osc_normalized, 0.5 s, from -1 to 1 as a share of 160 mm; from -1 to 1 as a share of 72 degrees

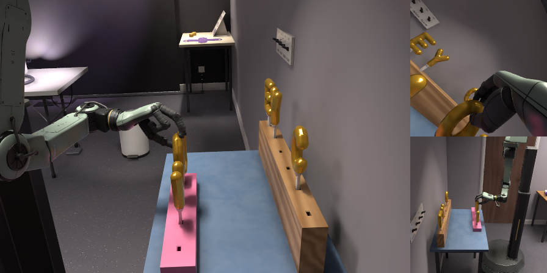R 328 221 254, 78 -3 -63, 62 20 76, 24, tips 20 32 148, 31 76 150, 8 75 150, -14 52 67. Base. Camera 701 -693 670, -27 88 -39, 96 28 -4

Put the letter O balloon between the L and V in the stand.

[-0.001, -0.007, -0.038, 0.000, 0.000, 0.000, 0.83, 0.000, 0.000, 0.000, 0.000, 0.000, 0.000, 0.000, 0.000, 0.000, 0.000, 0.000, 0.000, 0.000, 0.000, 0.000]
